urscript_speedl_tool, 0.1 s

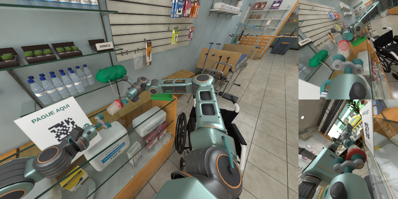R -138 319 383, -51 9 -86, -69 56 47, 0. L -195 342 289, 45 10 89, 63 67 -39, 40. Camera 1499, 0 62 79, 100 0 0

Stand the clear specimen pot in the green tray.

speedl(in_tool([-0.059, -0.014, -0.166, -0.43, -0.47, -0.08]), a=5) # right
rq_move(255) # right
speedl(in_tool([-0.018, 0.008, -0.075, -0.19, -0.47, 0.12]), a=5) # left
rq_move(0) # left
